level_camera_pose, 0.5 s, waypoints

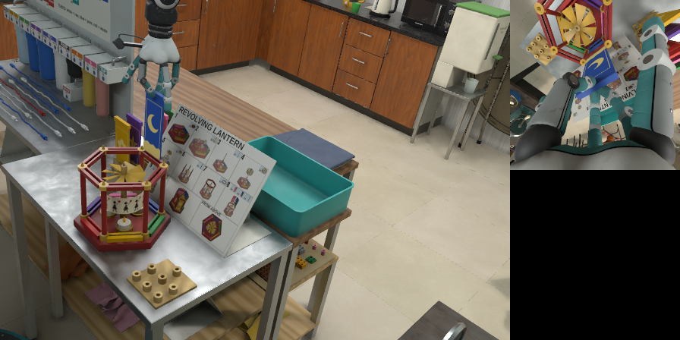R -185 522 1233, -2 100 -1, 71 2 70, 8, tips 0 -12 146, 95 -31 143, 7 10 146, -7 10 146, -89 -29 145. Base. Camera 1715, 7 50 86, 99 -14 0
R454631558498600499571502570008t500500500i500500500m500500500r500500500l500500500 B500500500

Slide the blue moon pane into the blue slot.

R454633557499600499571501571008t500525482i499500500m492478485r509480486
